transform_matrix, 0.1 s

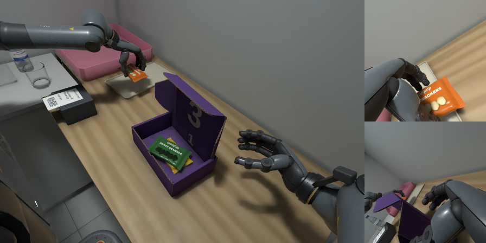R 504 -204 183, -45 88 -15, 89 43 -13, 67, tips 17 5 124, 27 88 125, 6 89 125, -16 89 121. L 580 344 106, 3 -10 -99, -100 0 -3, 59, tips 17 -6 124, 27 -81 125, 6 -82 125, -16 -82 121. Base. Camera 174 -289 551, 54 46 -70, 70 -71 8
right matrix: 0.052 0.894 -0.445 0.504 0.198 0.428 0.882 -0.204 0.979 -0.134 -0.155 0.183; gripper: 0.067; thumb: 0.017 0.005 0.124; index: 0.027 0.088 0.125; middle: 0.006 0.089 0.125; ring: -0.016 0.089 0.121
left matrix: -0.008 -0.999 0.033 0.580 -0.995 0.005 -0.105 0.344 0.104 -0.034 -0.994 0.106; gripper: 0.059; thumb: 0.017 -0.006 0.124; index: 0.027 -0.081 0.125; middle: 0.006 -0.082 0.125; ring: -0.016 -0.082 0.121
base: 0.000 0.000 0.000

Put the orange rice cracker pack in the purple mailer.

right matrix: 0.051 0.895 -0.444 0.504 0.200 0.426 0.882 -0.204 0.978 -0.134 -0.157 0.183
left matrix: -0.034 -0.999 0.023 0.539 -0.996 0.031 -0.087 0.319 0.086 -0.025 -0.996 0.118; gripper: 0.044; thumb: 0.017 -0.020 0.123; index: 0.027 -0.076 0.124; middle: 0.006 -0.078 0.124; ring: -0.016 -0.079 0.121
